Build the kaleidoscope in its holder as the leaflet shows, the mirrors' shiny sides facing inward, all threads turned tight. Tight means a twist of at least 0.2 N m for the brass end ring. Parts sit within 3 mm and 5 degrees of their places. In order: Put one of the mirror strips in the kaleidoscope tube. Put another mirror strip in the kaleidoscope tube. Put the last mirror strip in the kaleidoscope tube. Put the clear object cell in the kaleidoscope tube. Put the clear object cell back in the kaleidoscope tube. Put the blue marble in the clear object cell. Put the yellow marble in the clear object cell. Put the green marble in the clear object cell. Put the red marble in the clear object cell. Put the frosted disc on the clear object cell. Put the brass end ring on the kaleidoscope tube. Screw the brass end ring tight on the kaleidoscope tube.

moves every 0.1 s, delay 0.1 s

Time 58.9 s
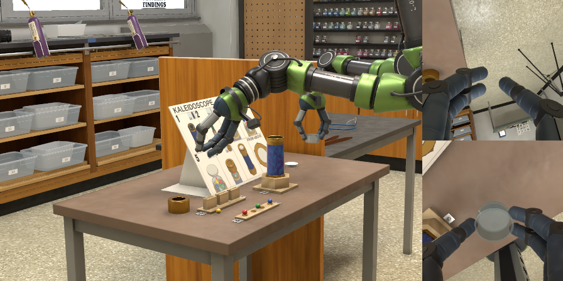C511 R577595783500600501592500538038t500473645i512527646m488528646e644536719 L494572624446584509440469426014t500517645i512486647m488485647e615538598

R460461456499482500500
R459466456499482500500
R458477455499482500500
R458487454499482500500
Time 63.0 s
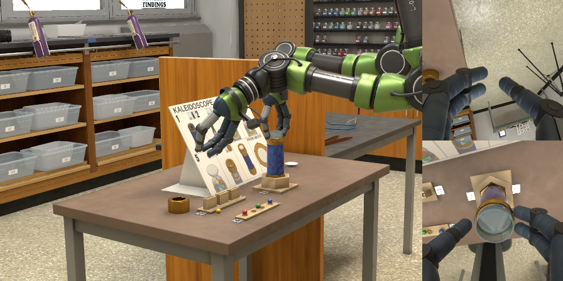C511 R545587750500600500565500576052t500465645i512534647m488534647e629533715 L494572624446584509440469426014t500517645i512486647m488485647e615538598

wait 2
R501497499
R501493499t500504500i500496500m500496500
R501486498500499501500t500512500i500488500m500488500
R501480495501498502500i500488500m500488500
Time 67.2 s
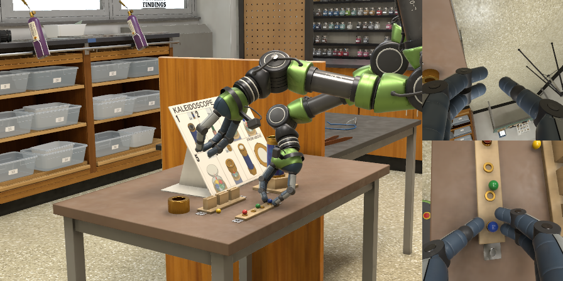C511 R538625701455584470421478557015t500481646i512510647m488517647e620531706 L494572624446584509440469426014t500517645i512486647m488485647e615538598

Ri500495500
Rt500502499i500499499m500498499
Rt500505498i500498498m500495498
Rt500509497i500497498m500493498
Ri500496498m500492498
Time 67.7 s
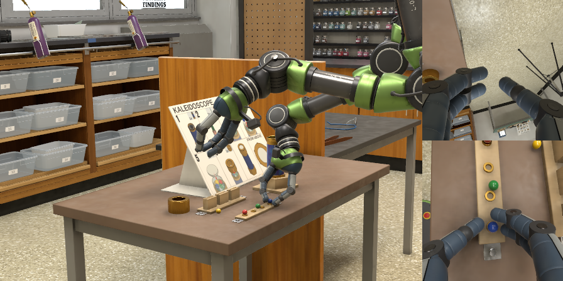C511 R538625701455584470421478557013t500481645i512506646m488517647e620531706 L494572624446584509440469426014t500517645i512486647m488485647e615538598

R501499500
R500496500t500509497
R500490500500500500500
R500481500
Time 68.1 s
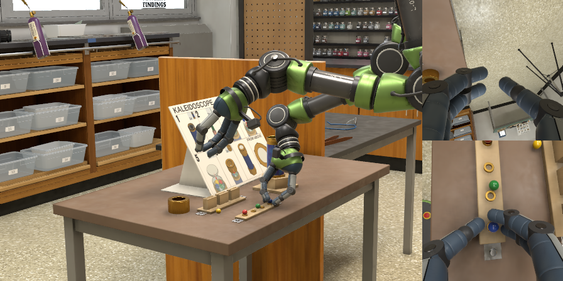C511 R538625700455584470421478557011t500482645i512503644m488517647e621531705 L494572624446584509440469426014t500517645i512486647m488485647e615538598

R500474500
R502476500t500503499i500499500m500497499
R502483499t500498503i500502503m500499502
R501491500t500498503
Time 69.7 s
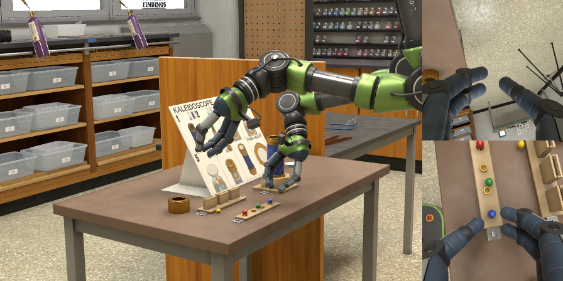C511 R542616703453584475428479566020t500481646i512518647m488518647e633537702 L494572624446584509440469426014t500517645i512486647m488485647e615538598

hold
R501499500
hold
R500502499
R498505497
R494511495
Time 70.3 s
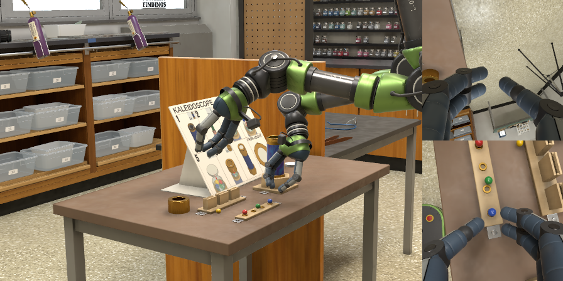C511 R543616704453584475428479566020t500481646i512518647m488518647e634537702 L494572624446584509440469426014t500517645i512486647m488485647e615538598

R491516494500501501500
R490518494
R491517494
R493513495
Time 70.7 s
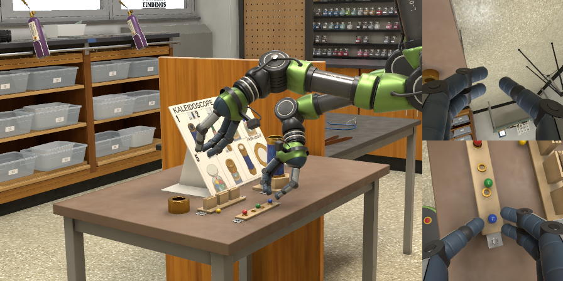C511 R540622702452584476429479567020t500481646i512518647m488518647e629535703 L494572624446584509440469426014t500517645i512486647m488485647e615538598

R496509496
R498504498
hold
hold
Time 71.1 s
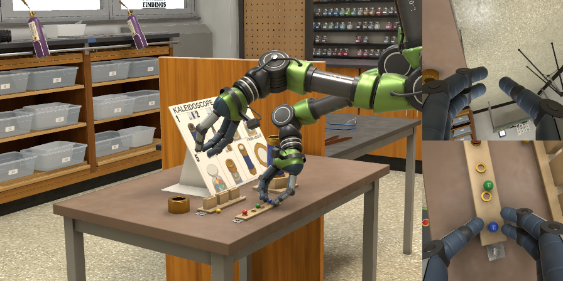C511 R538625700452584476429478567020t500481646i512518647m488518647e625534704 L494572624446584509440469426014t500517645i512486647m488485647e615538598

Ri500498500m500498500
Ri500495500m500495500
Ri500495500
Ri500494500m500500499
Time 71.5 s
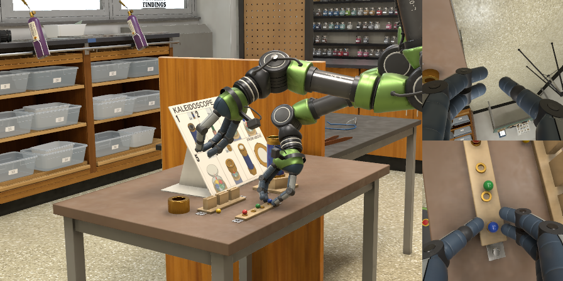C511 R538625700452584476429479567019t500480646i512515647m488517647e625534704 L494572624446584509440469426014t500517645i512486647m488485647e615538598

Ri500494500m500500499
Ri500494500
Ri500494500
Ri500497500
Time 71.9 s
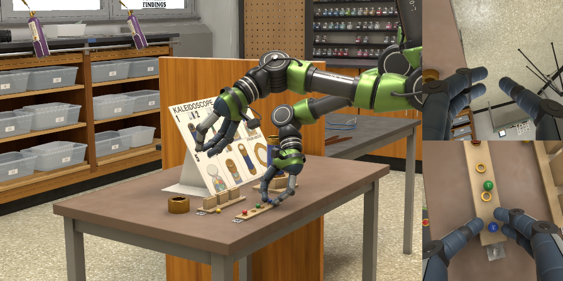C511 R538625700452584476429479567015t500480646i512509647m488517647e625534704 L494572624446584509440469426014t500517645i512486647m488485647e615538598

Rt500504499i500498499m500497499
Rt500507497i500497497m500494498
Rt500509497i500496497m500493498
R500498500
R500493500
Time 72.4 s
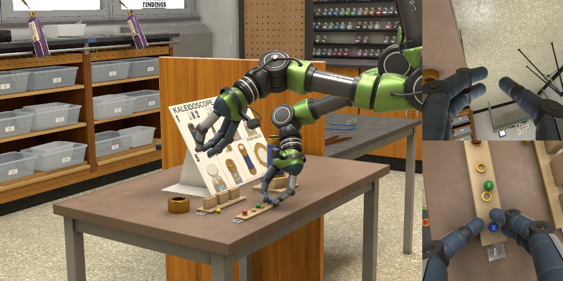C511 R538625700452584475429479567013t500481645i512504645m488518647e625534704 L494572624446584509440469426014t500517645i512486647m488485647e615538598

R500484500
R500475500m500492497
R501474500t500505499i500498500m500496499
R502479500t500503499m500497499
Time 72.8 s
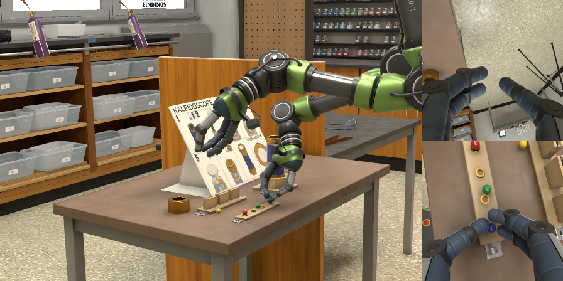C511 R537621700452584476429478567002t500488643i512503644m488511645e627535703 L494572624446584509440469426014t500517645i512486647m488485647e615538598

R502487500t500499503i500501503m500499502
Rt500499503
Ri500502502m500499502
Rt500503500m500496500
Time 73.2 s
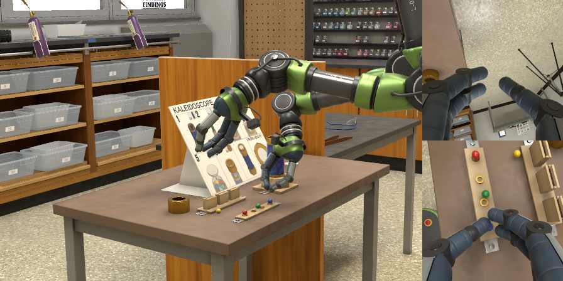C511 R538616700452584476429478567001t500489645i512503646m488510646e630536702 L494572624446584509440469426014t500517645i512486647m488485647e615538598

Rt500498500i500508500m500502500
R502499499501502500500t500491500i500514500m500509500
R503499499502505500500t500491500m500510500
R505500499503511500500
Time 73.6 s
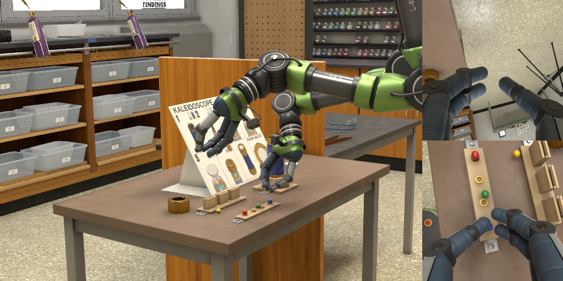C511 R538616700452584476429478567006t500487645i512509647m488511646e630536702 L494572624446584509440469426014t500517645i512486647m488485647e615538598

R507500499503516500500
R510500498502522500500
R511500498500526500500
R512501498499526501500
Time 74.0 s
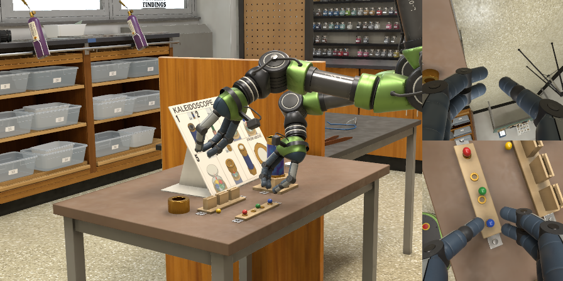C511 R539616700449585487441476577019t500481645i512518647m488518646e637538699 L494572624446584509440469426014t500517645i512486647m488485647e615538598

R510501498497524501500
R508501499497518501500
R506500499498512501500
R503499500499506501500
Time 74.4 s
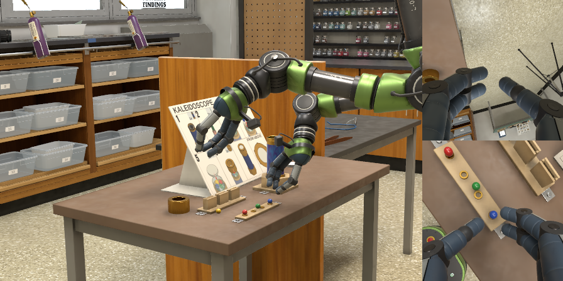C511 R543616700447585500466478591020t500481645i512518647m488518646e646540696 L494572624446584509440469426014t500517645i512486647m488485647e615538598

hold
R501499500
hold
hold
R499503500
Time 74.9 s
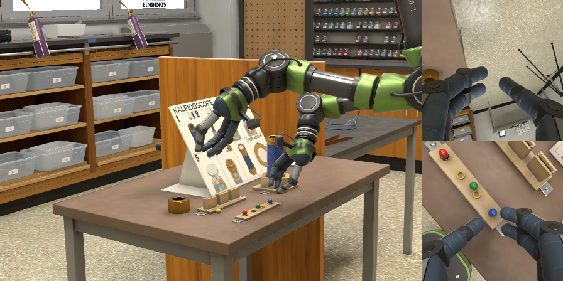C511 R543616700447584503471479593020t500481645i512518647m488518646e648541696 L494572624446584509440469426014t500517645i512486647m488485647e614538598

R496507500
R492513500500501500500
R489517500
R489519500
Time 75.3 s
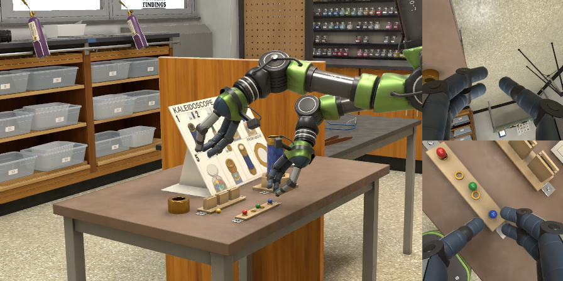C511 R542618700446584503471479593020t500481645i512518647m488518646e646540696 L494572624446584509440469426014t500517645i512486647m488485647e614538598

R490516500
R494512500
R496508500
hold
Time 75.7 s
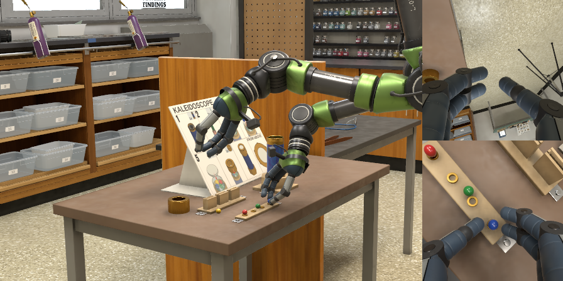C511 R538624700447584503472479593020t500481645i512518647m488518646e640539698 L494572624446584509440469426014t500517645i512486647m488485647e615538598

hold
Rt500502501i500494500m500495500
R500503501
Rt500502501
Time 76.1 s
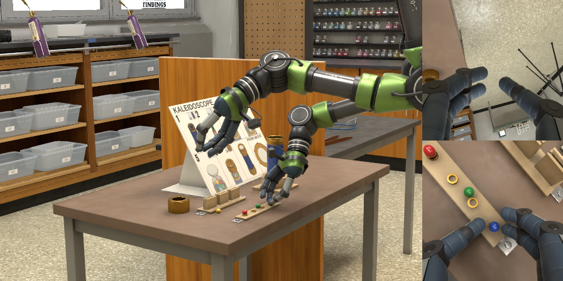C511 R538625700446584502471479594017t500483644i512517647m488517646e639539698 L495572624446584509440469426014t500517645i512486647m488485647e615538598

Rt500503501i500494500m500495500
Ri500494500m500501500
Rt500503501i500494500m500501500
Rt500499500i500499499m500499500
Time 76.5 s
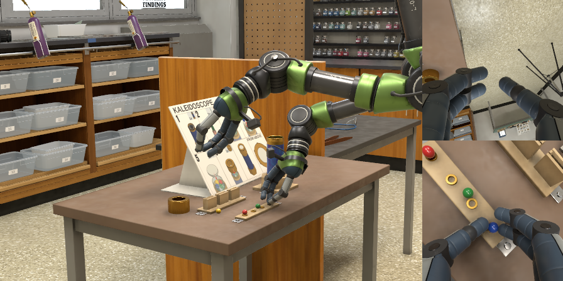C511 R537625700446584503472479594008t500487645i512510647m488513647e639539698 L494572624446584509440469426014t500517645i512486647m488485647e614538598

Rt500502499i500498498m500495499
Rt500504498i500496498m500492498
Rt500507498i500495498m500492498
R502500500t500506498
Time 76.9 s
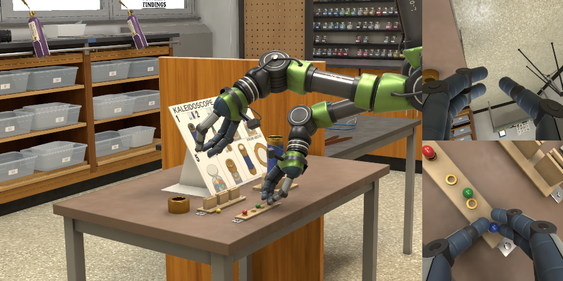C511 R537625700446584503472479593004t500488645i512506645m488513646e639539698 L494572624446584509440469426014t500517645i512486647m488485647e614538598

R502496499
R502488500t500505498
R501478500t500504498m500492497
R501474500t500501500i500502501m500494498
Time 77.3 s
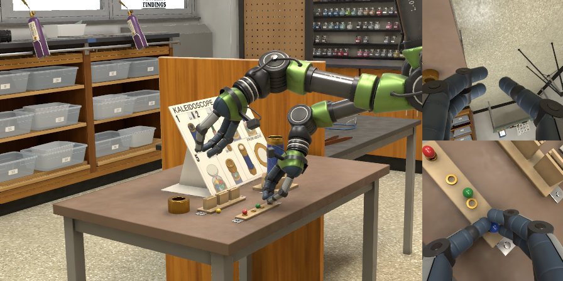C511 R537624700447585503471479593001t500489644i512502644m488513647e640539698 L494572624446584509440469426014t500517645i512486647m488485647e614538598

R501478500
R502485500t500501500
R501492500m500495498
hold
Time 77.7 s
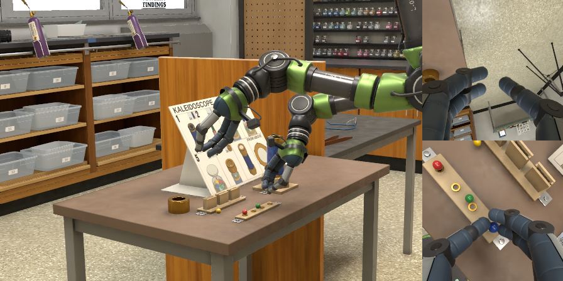C511 R537616700447585503471479593003t500488645i512504645m488513647e643540697 L494572624446584509440469426014t500517645i512486647m488485647e615538598

hold
R501495504500501501500
R503489509499503501500
R505478518498506501500
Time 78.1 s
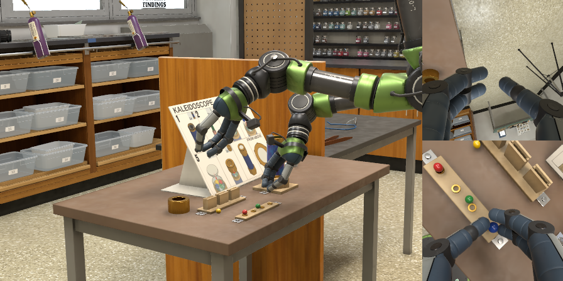C511 R537615701447584503472479594003t500488645i512504645m488513647e643540697 L494572624446584509440469426014t500517645i512486647m488485647e614538598

R507468527496509501500
R508458537495512501500
R508452543494514501500t500503499
R509449545494514501500t500504498
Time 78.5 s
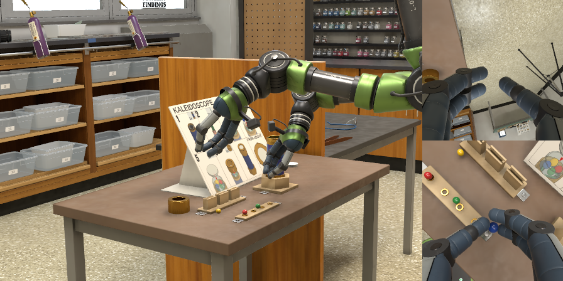C511 R539606709446584505481482597003t500488645i512504645m488513647e647540697 L494572624446584509440469426014t500517645i512486647m488485647e615538598

R509449545493514501500t500505498i500499500m500494498
R509452546493514501500i500498499
R509456548493514501500t500505498m500492497
R510466550494514501500t500506498i500498499
